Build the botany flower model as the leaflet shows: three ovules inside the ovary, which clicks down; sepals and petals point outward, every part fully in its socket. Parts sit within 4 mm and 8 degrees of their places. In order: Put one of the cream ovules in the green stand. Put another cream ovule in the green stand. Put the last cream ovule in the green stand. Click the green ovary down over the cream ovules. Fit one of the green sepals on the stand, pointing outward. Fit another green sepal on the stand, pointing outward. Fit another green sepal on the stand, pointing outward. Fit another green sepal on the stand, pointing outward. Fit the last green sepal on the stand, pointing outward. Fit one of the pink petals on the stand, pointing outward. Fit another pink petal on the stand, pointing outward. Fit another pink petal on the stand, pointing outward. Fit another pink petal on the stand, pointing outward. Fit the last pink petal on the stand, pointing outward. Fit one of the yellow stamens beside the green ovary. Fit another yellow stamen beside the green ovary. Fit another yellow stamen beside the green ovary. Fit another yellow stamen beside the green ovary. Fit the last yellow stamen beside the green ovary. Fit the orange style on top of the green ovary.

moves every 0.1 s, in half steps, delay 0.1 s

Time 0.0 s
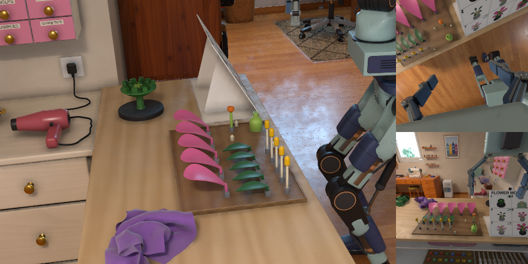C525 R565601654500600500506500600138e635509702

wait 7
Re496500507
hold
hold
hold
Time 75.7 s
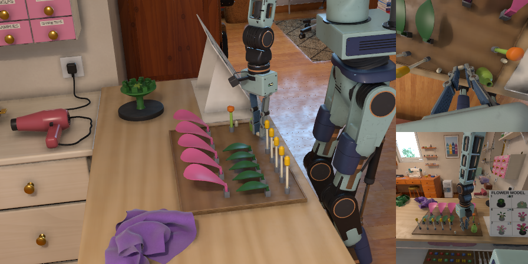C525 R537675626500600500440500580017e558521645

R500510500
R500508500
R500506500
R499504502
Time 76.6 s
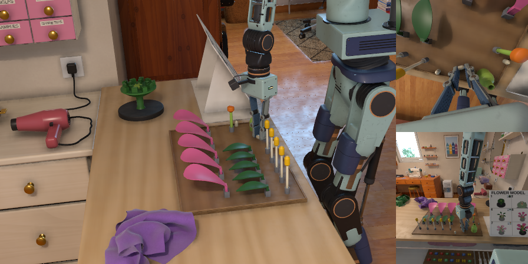C525 R537677626500600500440500580017e557523644

hold
hold
R500500500500500500510
hold
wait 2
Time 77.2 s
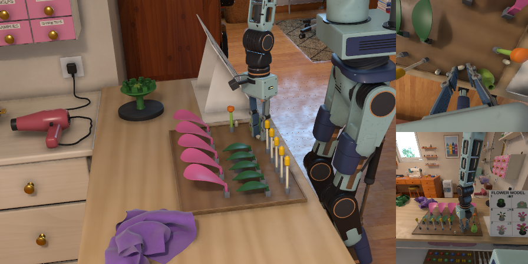C525 R537677626500600500440500580028e557523644

hold
hold
R500492500
R500484500
R500482500
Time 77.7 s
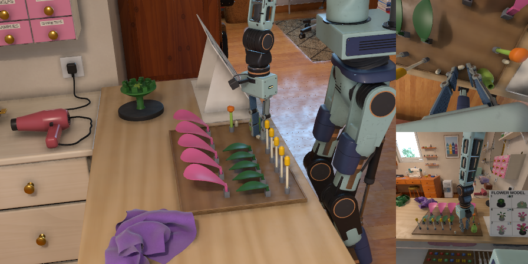C525 R537676626500600500440500580028e557523644

R499484502500496500496
R497490501500480500500
R498496499500460500500
R496500498500440500500
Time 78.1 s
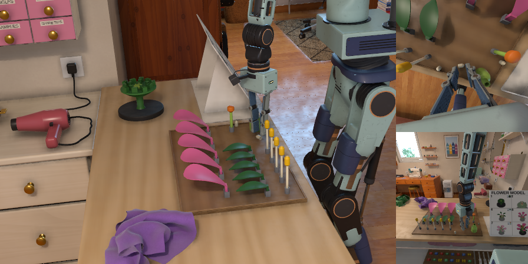C525 R537673626500600500432500573024e558520646

R496500500500428500500
R497498501502422501500
R497498501502422501500
R496498500500422500500
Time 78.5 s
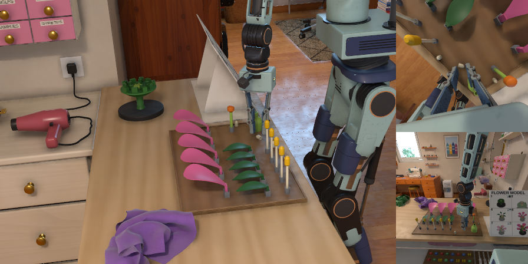C525 R536673626500600500404500527024e556520649

R495500502500422500500
R497500503500426500500
R497500501500432500500
R496500500500444500500
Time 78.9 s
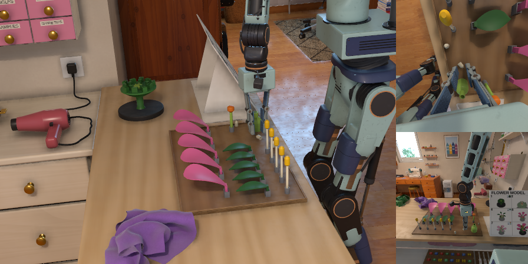C525 R535673626500600500404500471024e552521654

R498500499500456500500
R500500500500466500500
R500500500500476500500
R500500500500486500500
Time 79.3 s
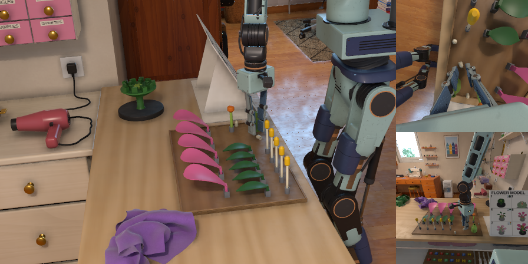C525 R535673626500600500418500442024e550522658

R500502500
hold
hold
hold
R501504498
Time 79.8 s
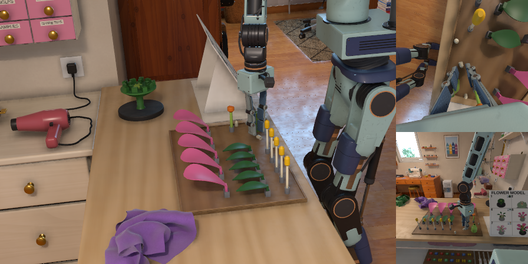C525 R535673626500600500421500439024e549522658

R503508497
R503510499
R500512500
R500512500
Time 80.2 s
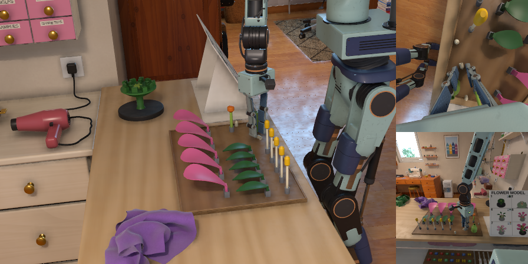C525 R535675626500600500421500439024e549523657

R500510500
hold
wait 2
R500502500
R500504500
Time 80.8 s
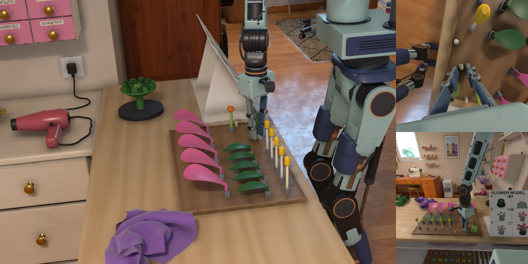C525 R535677626500600500420500439024e548525656

R500504500
hold
R501504498
hold
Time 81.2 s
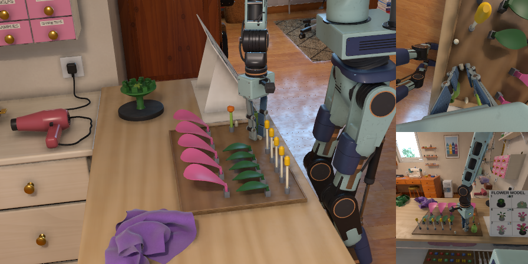C525 R535677626500600500420500439024e548525655

R500504500
hold
R500500500
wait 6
R500502500500500500485
hold
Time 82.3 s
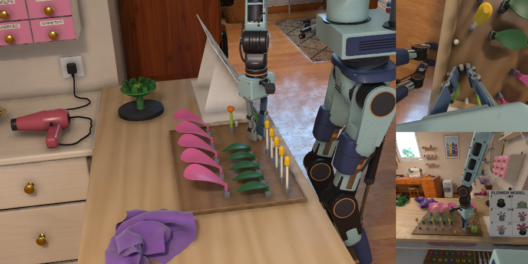C525 R535678626500600500420500439024e548526655

hold
hold
hold
hold
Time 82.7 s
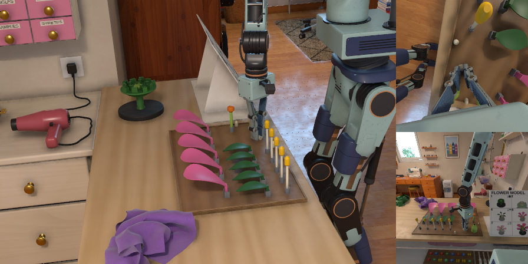C525 R535678626500600500420500439011e548526655

R500500500500500500497
hold
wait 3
R500496500
R500492500
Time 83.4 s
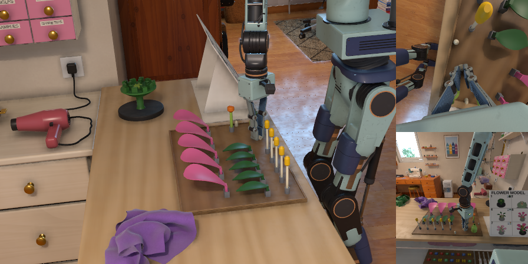C525 R535678626500600500420500439011e548526655

R500488500
R500484500
R500482500
R500484500
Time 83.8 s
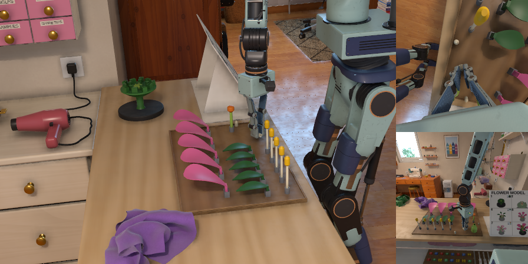C525 R535675626500600500421500439011e549523657

R500490500
R500496500
hold
hold
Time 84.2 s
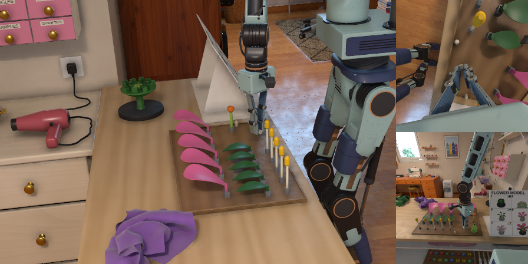C525 R535673626500600500420500439011e549522658

R500498500504492502500
R501496498507482505500
R500496496509476509500
R502496496510472511500
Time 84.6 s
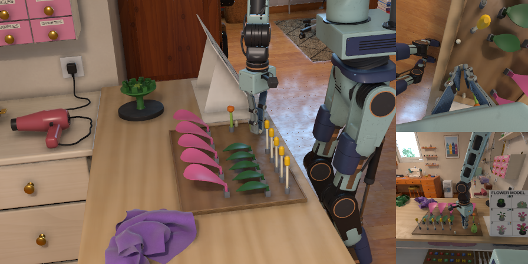C525 R535673625498600503426500433011e551522656

R501494498511470514500
R503494497514472517500
R503494497515476520500
R504494495514476522500
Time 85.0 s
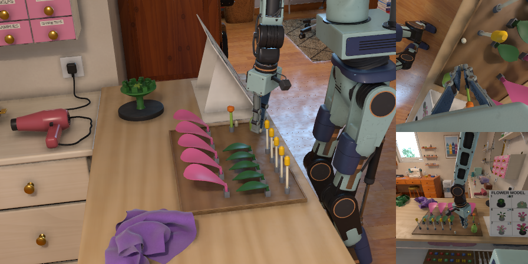C525 R536672625485598511442500419011e559520645

R503496497514478524500
R505496498515482526500
R507498499516484529500
R506498496515486531500
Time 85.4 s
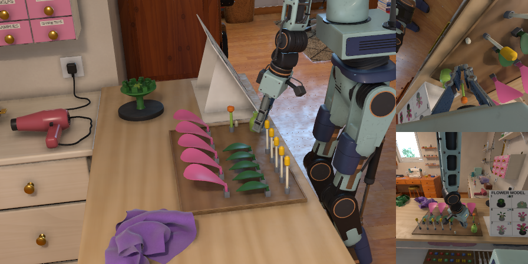C525 R536671625466593517455500411011e577520629

R506500496515490531500
R505500498514492532500
R505502498513496534500
R505504498513498534500
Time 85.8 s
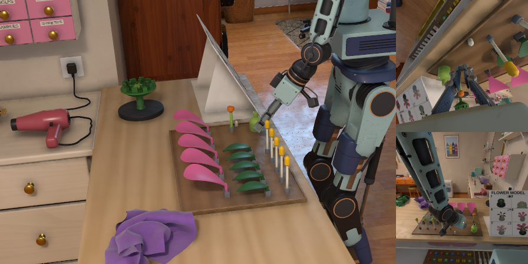C525 R537670624445580523462500407011e599528614

R504506500512498532500
R504506500512500532500
R505506498514500532500
R505508498514500532500
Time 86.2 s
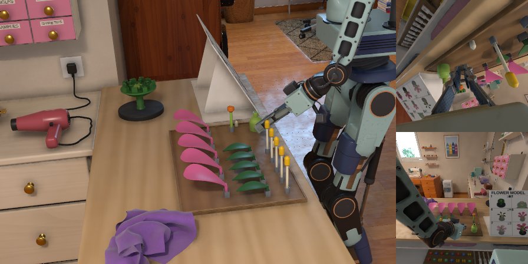C525 R538671624427562529463500407011e612541606

R504510500511500533500
R504512500511500533500
R505514498511500529500
R504514500511500525500
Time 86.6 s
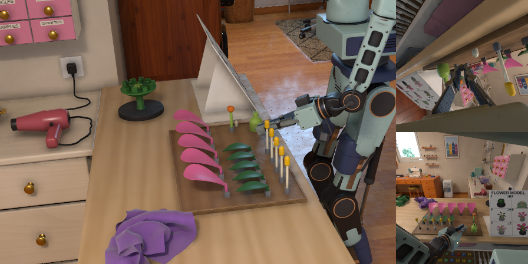C525 R539674623415539534463500407011e621559601

R502510501509500519500
R503508499505498513500
hold
hold
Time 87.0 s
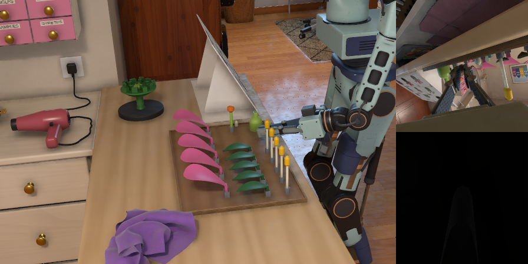C525 R540676623410526536463500407011e625572600

R497500501500500500500
hold
hold
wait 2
R501504498
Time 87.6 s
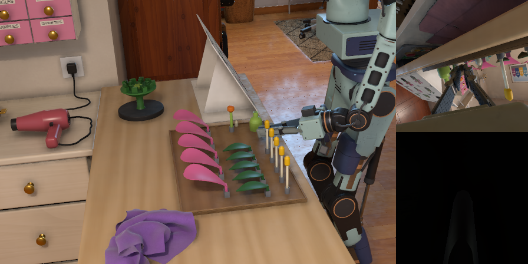C525 R540676623410526536463500407011e625572600

R500506500
R500506500
R500504500
R500504500
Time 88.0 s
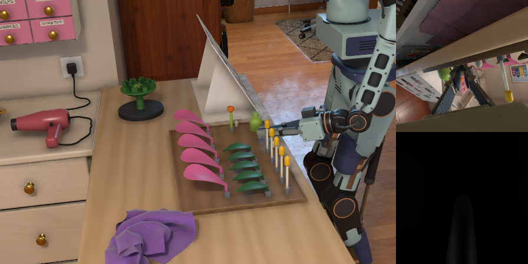C525 R540677623410526536463500407011e625573600

R500504500
R500504500
R500504500
R500504500
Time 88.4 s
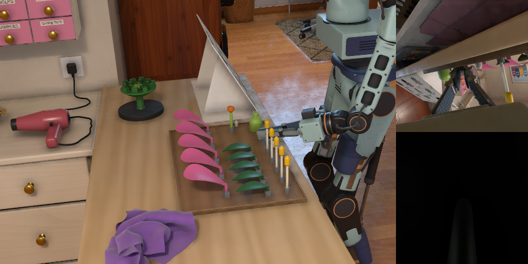C525 R540678623410526536463500407011e625574600

R500504500
R500504500
hold
hold
hold
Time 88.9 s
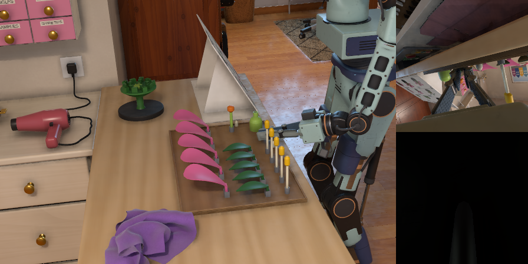C525 R540678623410526536463500407011e625575600

R500500500500500500509
hold
hold
hold
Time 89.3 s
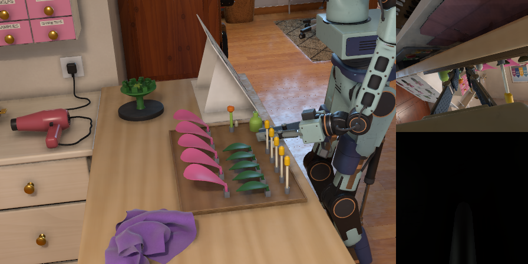C525 R540678623410526536463500407020e625575600

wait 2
R500476500
R500456500498500495500
R497458501490500474500
R495472502482500453500e458360521
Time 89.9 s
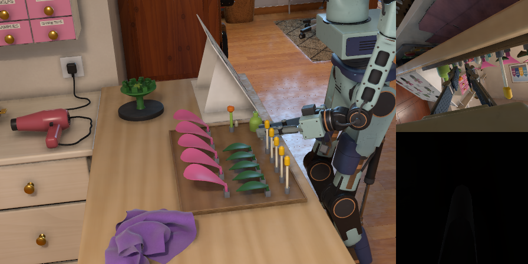C525 R540673623411530535463500407020e624562600

R492478503478502442500e436348537
R492480503475504437500
R492484503474512436500
R492484503472520440503e359384591
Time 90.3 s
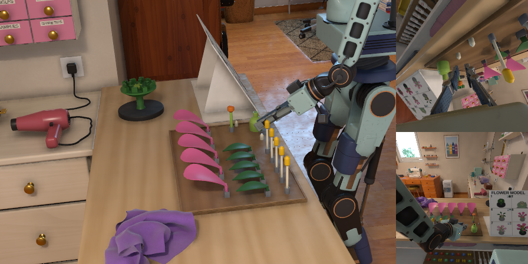C525 R539668624430565529462500407020e612538607

R488486501473528447500e363414597
R487490501473534453500e365440602
R487492499471542457500e371460605
R488492501469548460500e384476604
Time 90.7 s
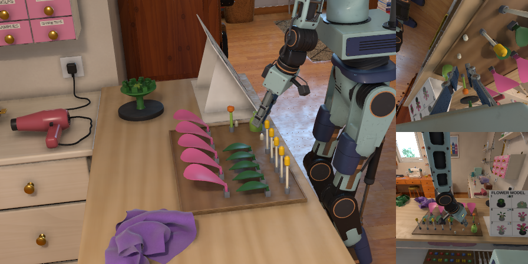C525 R537665624467592522445500417023e583518628

R492494503467552466500e400486602
R494498504468558473500
R497500503470562478500
R499502502472564483500
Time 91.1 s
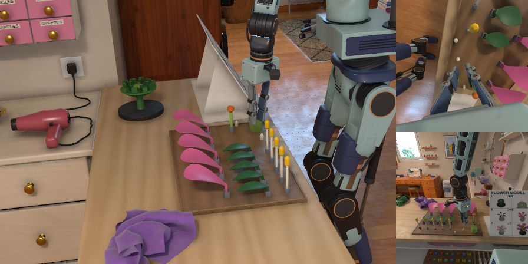C525 R535664625495600506418499443023e563514648

R503502503476566489500
R503502503479568493500
R504504502484570497500
R504504502489568500500
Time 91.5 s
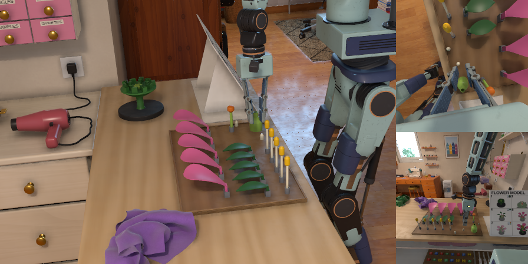C525 R535664625501599488401500489023e556513661

R504504500494568499500
R503504499496570500500
R503506497498570499500
R503504497500568500500
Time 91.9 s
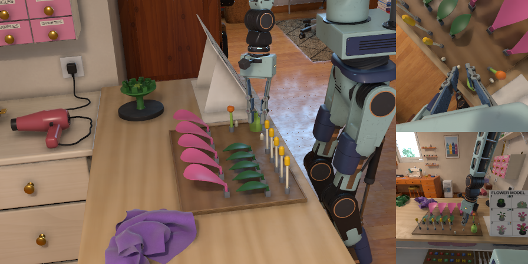C525 R535665626493598484409500541023e558512658

R502504496500568500500
R502504496500568500500
R503506497500570500500
R502506496500568500500
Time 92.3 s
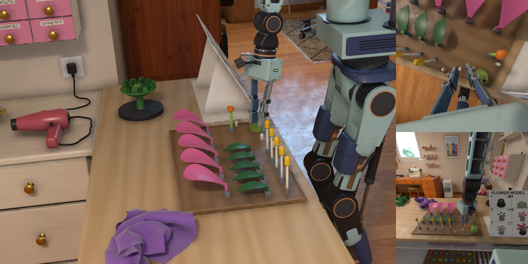C525 R536666625486598489441501581023e565512648

R502506496500568500500
R502506496502566501500
R502506496502558501500
R502504496500550500500
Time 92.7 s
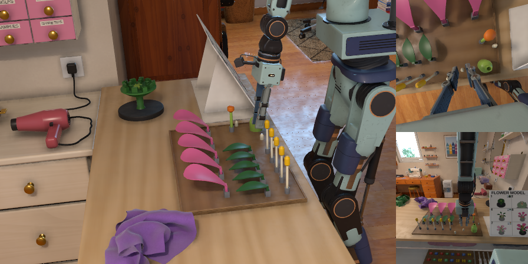C525 R536667624482598499494500600023e578516632

R500504500500540500500
R500502500500530500500
R501506498500516500500
R500508500500506500500
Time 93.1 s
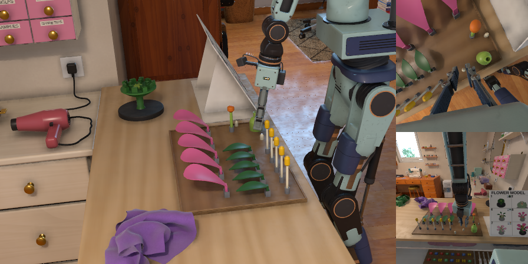C525 R536668624483598503520501598023e584518627

R501510503
R500508500
R500506500
R500504500
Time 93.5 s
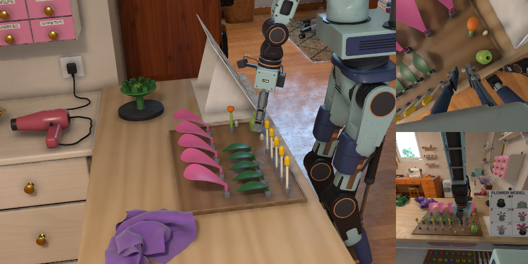C525 R536670624483598504523500597023e583520626

hold
hold
hold
R502512501
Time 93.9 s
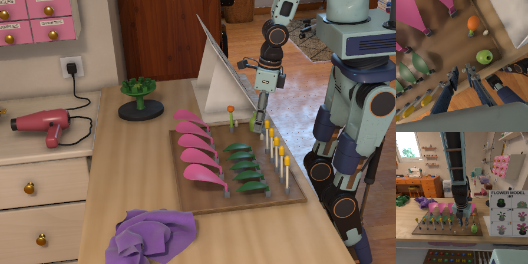C525 R536670624483598504523501597023e583520626

R504526502
R504528502
R500522500
R500512500
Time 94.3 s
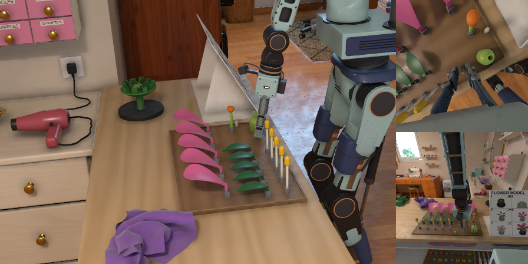C525 R537675624483598504523500597023e579523626

hold
hold
hold
R500502500500500500485
hold
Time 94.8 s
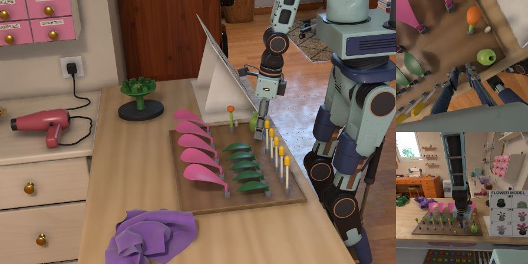C525 R537676624483598504523501597023e577524626

hold
hold
hold
hold
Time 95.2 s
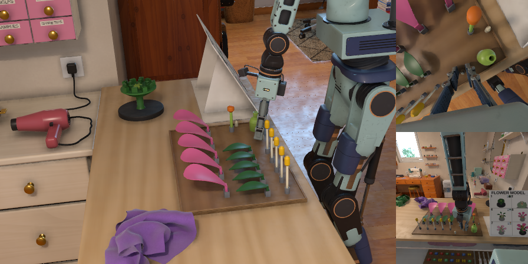C525 R537676624483598504523501597014e577524626

hold
hold
R500500500500500500496
hold
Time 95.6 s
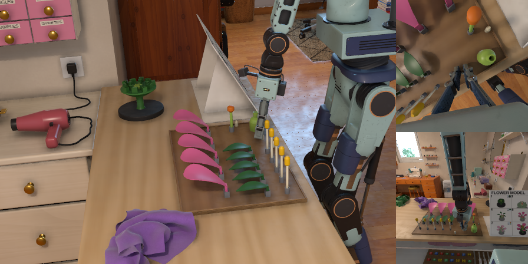C525 R537676624483598504523501597011e577524626

hold
R496478498
R484456497
R454444495
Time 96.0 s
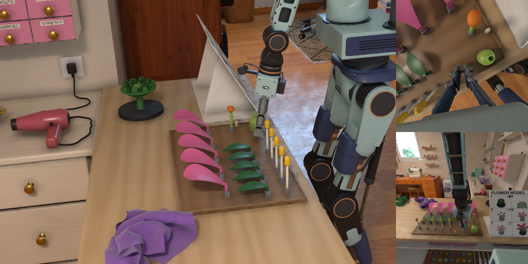C525 R536673624483598503523501597011e578523626

R421446496
R397454500
R383462512e469518501
R379468525502498501500e454520510
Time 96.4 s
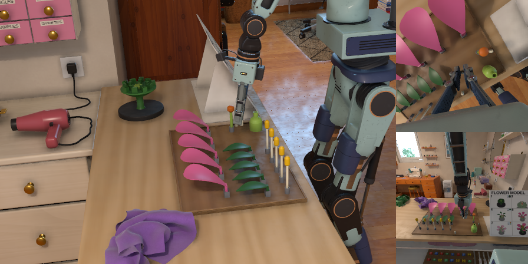C525 R518662624483598504523500597011e581520627

R385472537e442516522
R388472551e438514532
R393472560e438514536
R396472568e438514541
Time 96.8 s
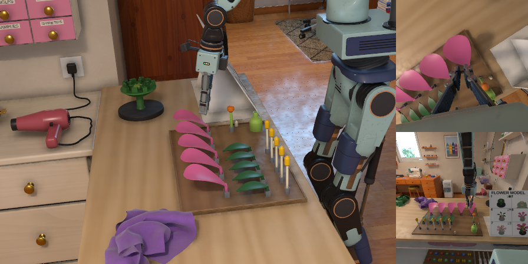C525 R493656633483599504522499598011e570524630

R402474573e439516543
R408478580499498502500e441516548
R413478584
R417478590
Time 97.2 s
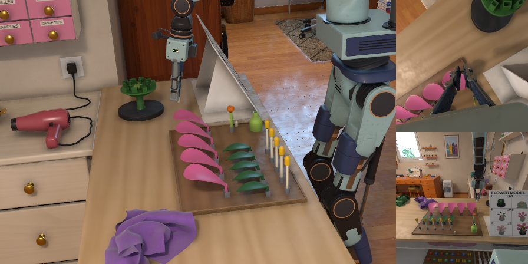C525 R470650652483599504521500598011e553529643

R419478593
R424480598
R425482600
R435488594
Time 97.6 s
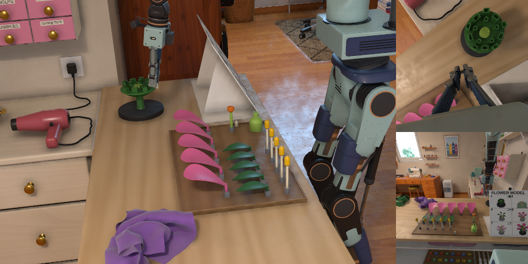C525 R455646671483599504521500598011e544533653

R441492588502500501500
R451498577e465538546
R460506561e472536538
R472512543e481528529
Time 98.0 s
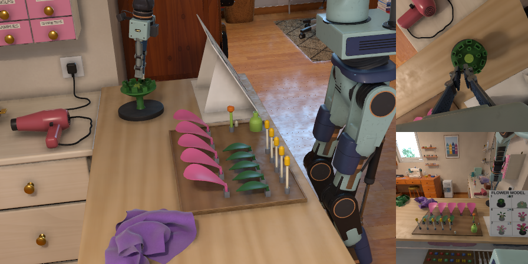C525 R442645690484599504521499598011e533543668

R484516526e487522519
R493516512
R498512504
R500508500
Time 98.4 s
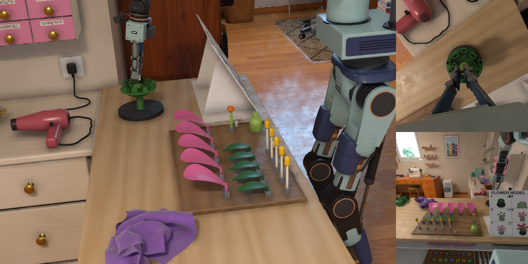C525 R440648694483599504521499598011e531546671

R501508498
hold
R500504500
hold
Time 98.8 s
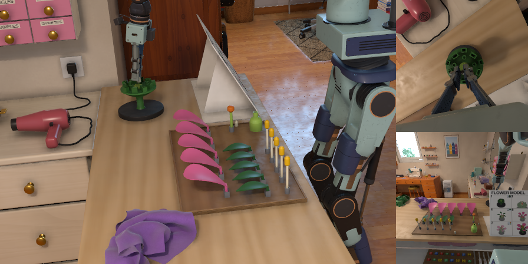C525 R440649693483598504521499598011e531547670

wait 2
R500500500
R500504500
R499508502
R499510502
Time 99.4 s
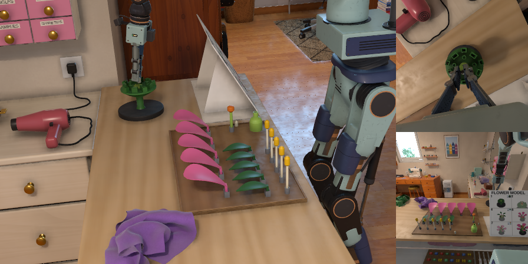C525 R440650694483599504521499598011e531547671

R499508502
R500508500
R500510500
R500510500
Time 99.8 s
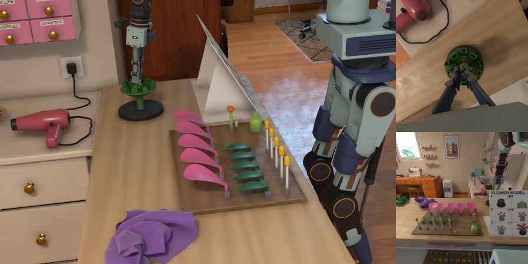C525 R440652694483598504521499598011e531548671

R500508500
R500504500
hold
hold
R500502500500500500510
